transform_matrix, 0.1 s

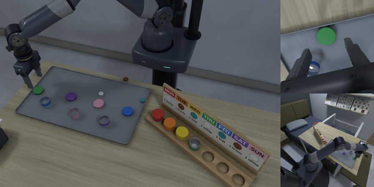R 508 -406 75, 1 0 -100, -100 -9 -1, 64. Base. Camera 1118 302 871, -63 -24 -74, -34 94 -1
matrix: 0.088 -0.996 0.008 0.508 -0.996 -0.088 0.004 -0.406 -0.003 -0.008 -1.000 0.075; gripper: 0.064
base: 0.000 0.000 0.000

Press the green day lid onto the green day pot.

matrix: 0.088 -0.996 0.010 0.508 -0.996 -0.088 -0.002 -0.411 0.003 -0.010 -1.000 0.063
